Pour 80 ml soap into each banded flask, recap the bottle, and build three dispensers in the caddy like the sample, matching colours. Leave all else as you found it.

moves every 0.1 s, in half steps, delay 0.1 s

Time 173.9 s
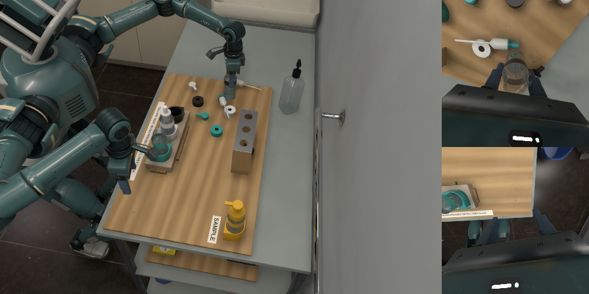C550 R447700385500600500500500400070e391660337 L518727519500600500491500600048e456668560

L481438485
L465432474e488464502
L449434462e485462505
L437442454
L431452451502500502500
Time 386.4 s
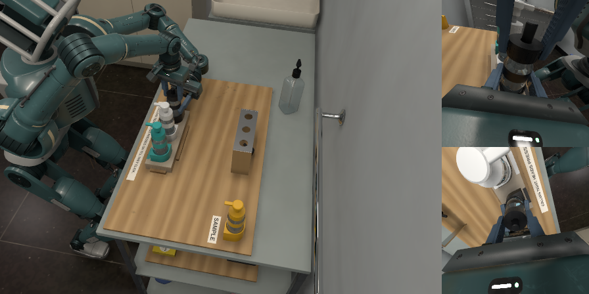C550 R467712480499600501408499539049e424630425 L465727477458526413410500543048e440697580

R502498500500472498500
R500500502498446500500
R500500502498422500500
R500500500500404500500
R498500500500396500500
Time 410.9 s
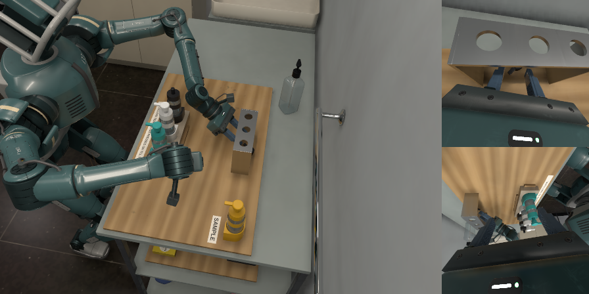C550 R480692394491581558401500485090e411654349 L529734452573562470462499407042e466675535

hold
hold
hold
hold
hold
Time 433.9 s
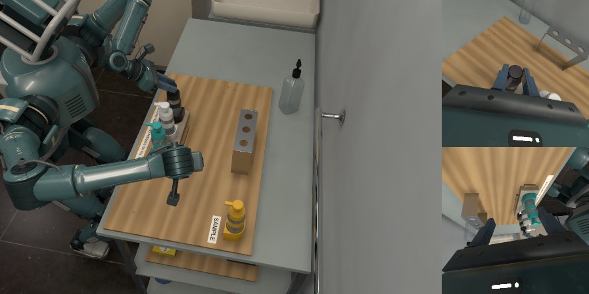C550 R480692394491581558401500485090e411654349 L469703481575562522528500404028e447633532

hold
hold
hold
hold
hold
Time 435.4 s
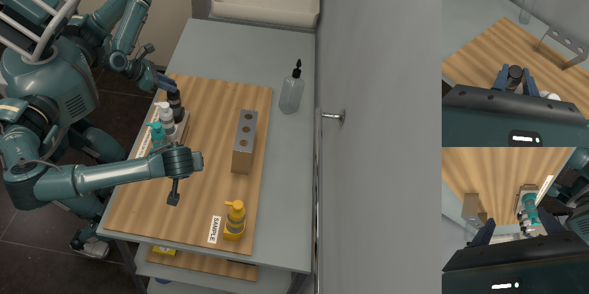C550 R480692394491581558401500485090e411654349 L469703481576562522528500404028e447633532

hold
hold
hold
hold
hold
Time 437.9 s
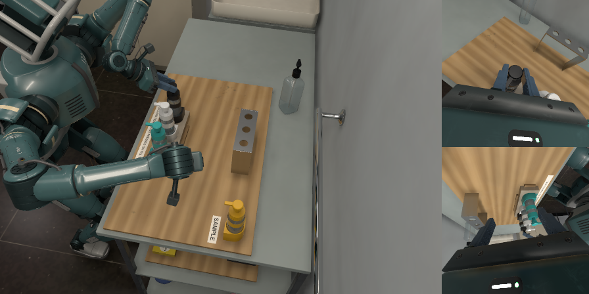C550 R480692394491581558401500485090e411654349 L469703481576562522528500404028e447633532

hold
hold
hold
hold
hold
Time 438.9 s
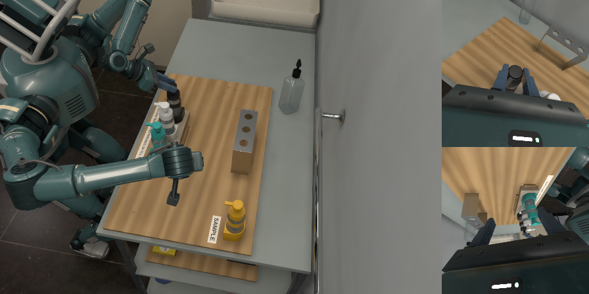C550 R480692394491581558401500485090e411654349 L469703481576562522528500404028e447633532

hold
hold
hold
hold
hold
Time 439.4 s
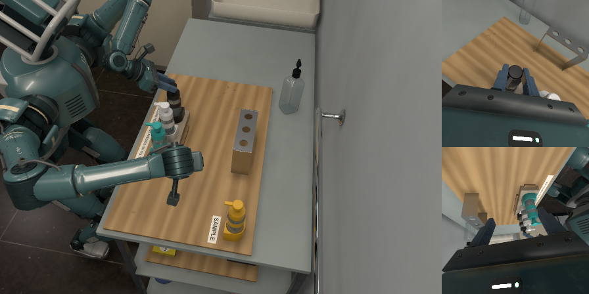C550 R480692394491581558401500485090e411654349 L469703481576562522528500404028e447633532

hold
hold
hold
hold
hold
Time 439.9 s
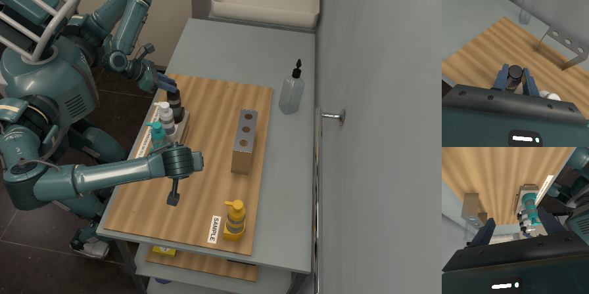C550 R480692394491581558401500485090e411654349 L469703481576562522528500404028e447633532

hold
hold
hold
hold
hold
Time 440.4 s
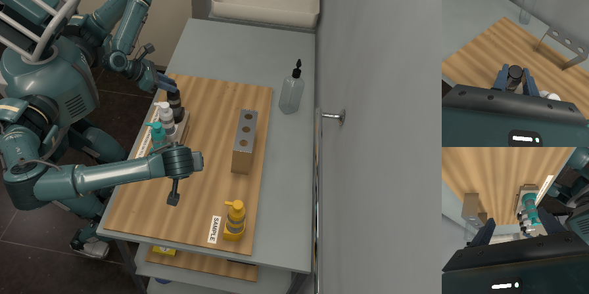C550 R480692394491581558401500485090e411654349 L469703481576562522528500404028e447633532

hold
hold
hold
hold
hold
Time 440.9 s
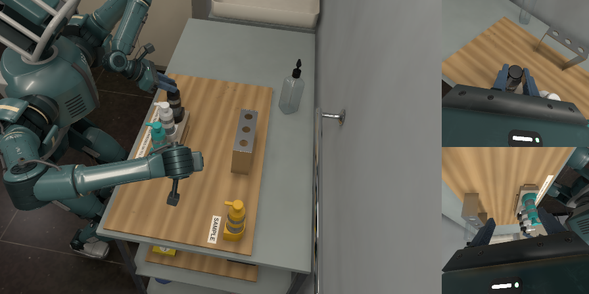C550 R480692394491581558401500485090e411654349 L469703481576562522528500404028e447633532

hold
hold
hold
hold
hold
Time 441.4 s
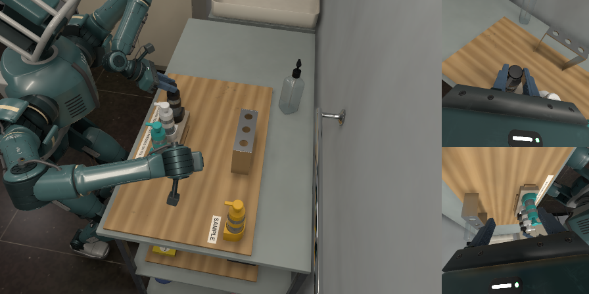C550 R480692394491581558401500485090e411654349 L469703481576562522528500404028e447633532

hold
hold
hold
hold
hold
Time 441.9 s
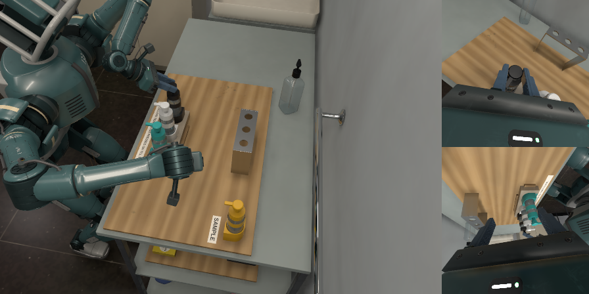C550 R480692394491581558401500485090e411654349 L469703481576562522528500404028e447633532

hold
hold
hold
hold
hold
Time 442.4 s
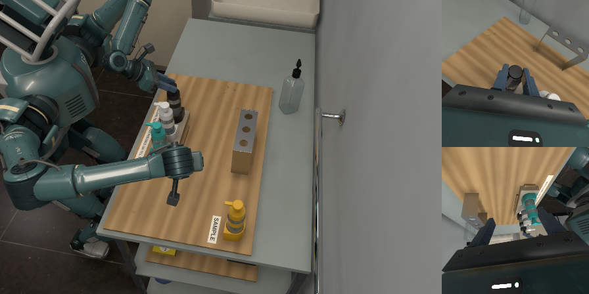C550 R480692394491581558401500485090e411654349 L469703481576562522528500404028e447633532

hold
hold
hold
hold
hold
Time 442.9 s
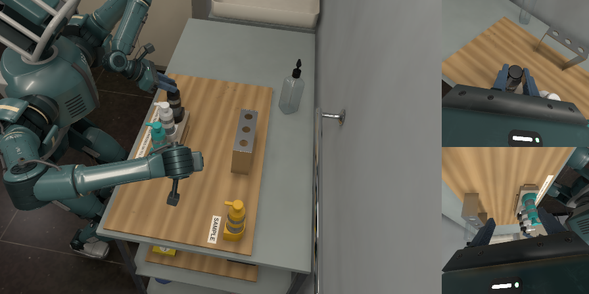C550 R480692394491581558401500485090e411654349 L469703481576562522528500404028e447633532

hold
hold
hold
hold
hold
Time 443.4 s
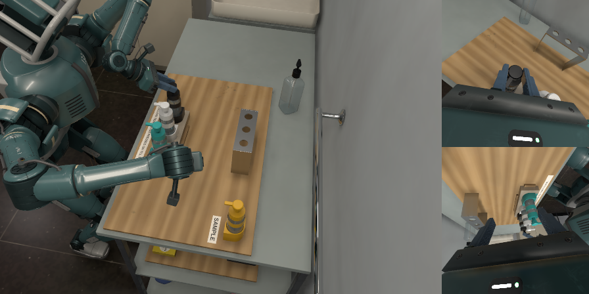C550 R480692394491581558401500485090e411654349 L469703481576562522528500404028e447633532

hold
hold
hold
hold
hold
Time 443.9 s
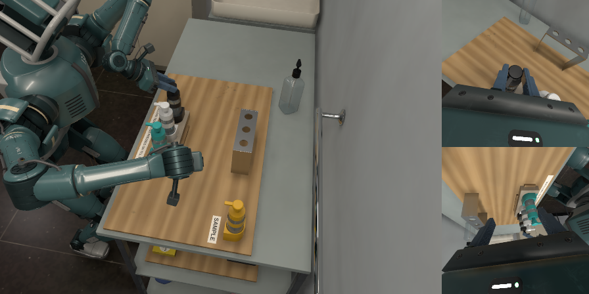C550 R480692394491581558401500485090e411654349 L469703481576562522528500404028e447633532

hold
hold
hold
hold
hold
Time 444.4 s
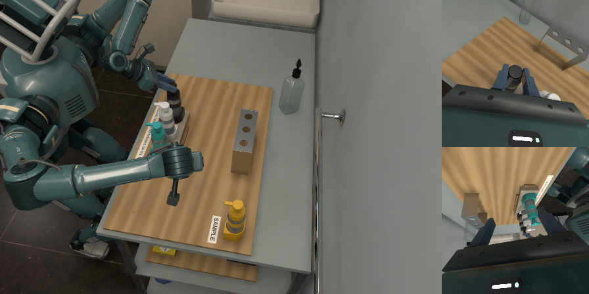C550 R480692394491581558401500485090e411654349 L469703481576562522528500404028e447633532

hold
hold
hold
hold
hold
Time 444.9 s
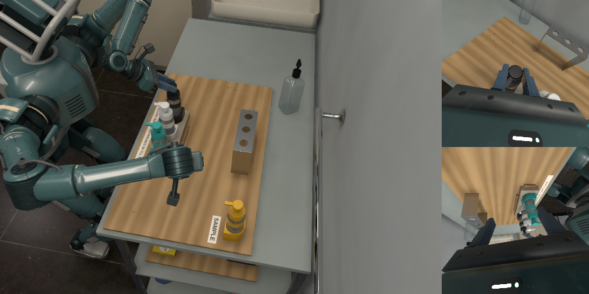C550 R480692394491581558401500485090e411654349 L469703481576562522528500404028e447633532

hold
hold
hold
hold
hold
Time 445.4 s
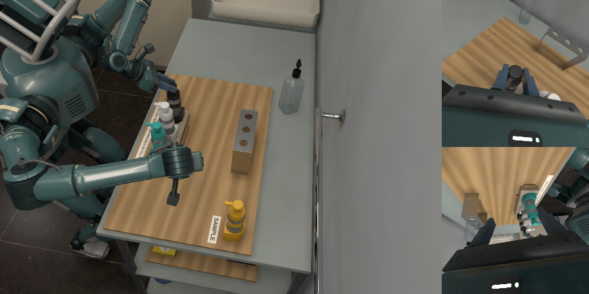C550 R480692394491581558401500485090e411654349 L469703481576562522528500404028e447633532

hold
hold
hold
hold
hold
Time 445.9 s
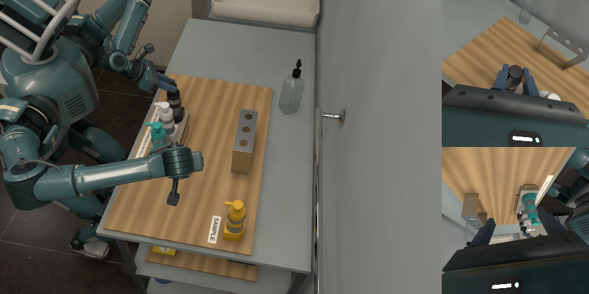C550 R480692394491581558401500485090e411654349 L469703481576562522528500404028e447633532

hold
hold
hold
hold
hold
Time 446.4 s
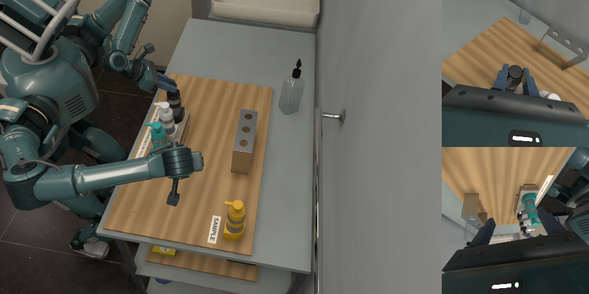C550 R480692394491581558401500485090e411654349 L469703481576562522528500404028e447633532

hold
hold
hold
hold
hold
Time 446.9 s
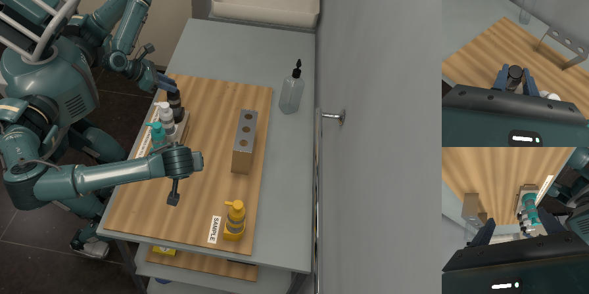C550 R480692394491581558401500485090e411654349 L469703481576562522528500404028e447633532

hold
hold
L500504500
L500508500500500500519
L500508500
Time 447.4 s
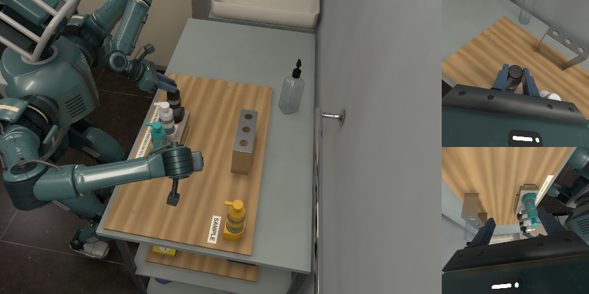C550 R480692394491581558401500485090e411654349 L469703481576562522528500404032e448633532

hold
hold
L498498500
L491484497
L484468499500500502522
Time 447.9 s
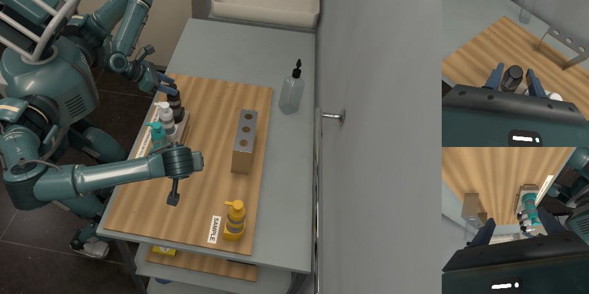C550 R480692394491581558401500485090e411654349 L468703481575562522528500404047e447633532

L481456507501504508500
L484456525503508516500
L498476559504518532500e471524625
L513498587504526546500
L520508602505528554500
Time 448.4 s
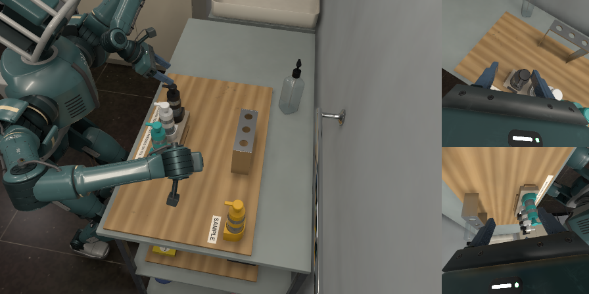C550 R480692394491581558401500485090e411654349 L467695492562577515515507401069e441637557

L520508604508530556500
L518510600505530554500
L518514600501532553500
L518518602498534549500e456564561
L517522597496534547500
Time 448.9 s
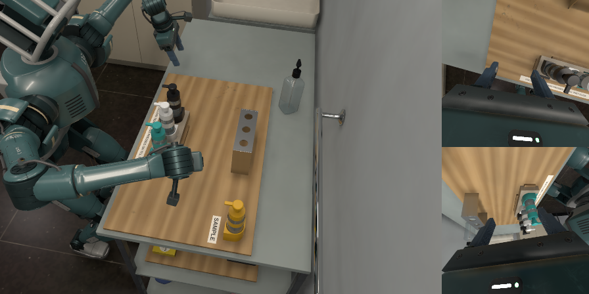C550 R480692394491581558401500485090e411654349 L472699520521598504481508402069e429660584

L511518575496528537500
L509514553497520527500
L505508530498512514500
L502504510501504504500
L500500500
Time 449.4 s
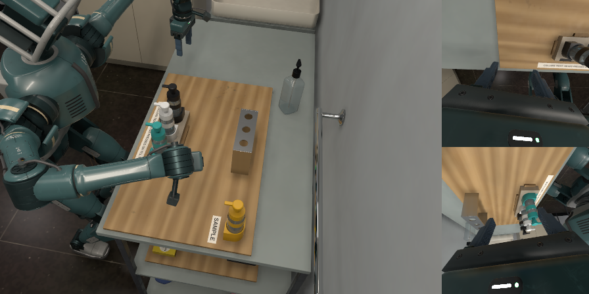C550 R480692394491581558401500485090e411654350 L474702533499600500465499406069e426666587

hold
hold
hold
hold
hold
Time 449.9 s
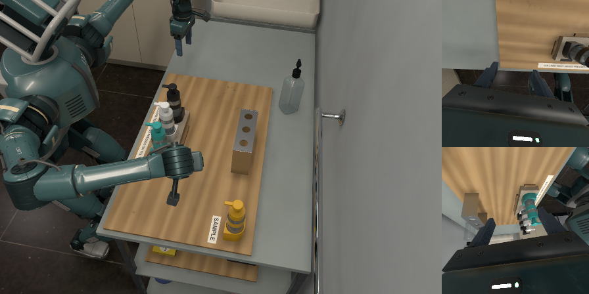C550 R480692394491581558401500485090e411654350 L474702533500600500465500406069e427666587

hold
hold
hold
hold
hold
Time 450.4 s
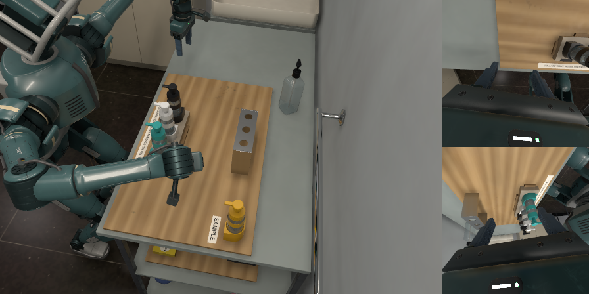C550 R480692394491581558401500485090e411654350 L474702533500600500465500406069e427666587

hold
hold
hold
hold
hold
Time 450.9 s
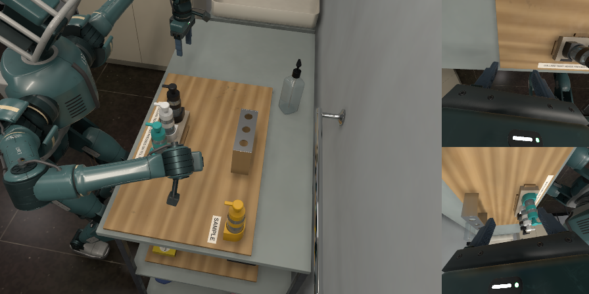C550 R480692394491581558401500485090e411654350 L474702533500600500465500406069e427666587

hold
hold
hold
hold
hold
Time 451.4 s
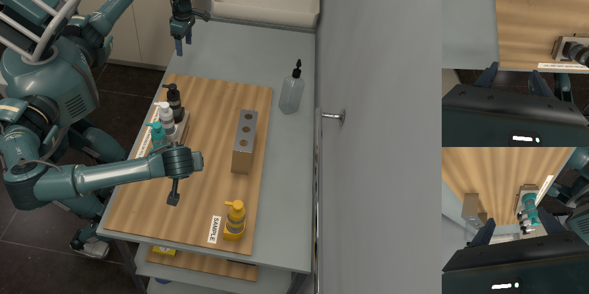C550 R480692394491581558401500485090e411654350 L474702533500600500465500406069e427666587

hold
hold
hold
hold
hold
